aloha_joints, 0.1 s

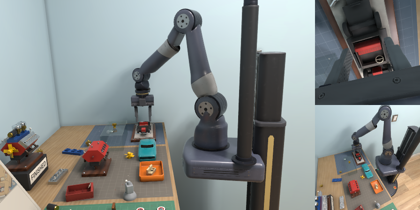R joints 21 21 106 0 53 57, 390 -129 69, 0 -1 -100, -98 -21 0, 54. Torso joints 464. Base. Camera 82 1093 426, 18 -96 -22, -98 -18 -3
[0.371, 0.370, 1.849, -0.007, 0.920, 0.997, 0.49, 0.464, 0.000, 0.000, 0.000]

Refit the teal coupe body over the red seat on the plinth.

[0.332, 0.297, 1.848, -0.007, 0.995, 1.036, 0.80, 0.464, 0.000, 0.000, 0.000]
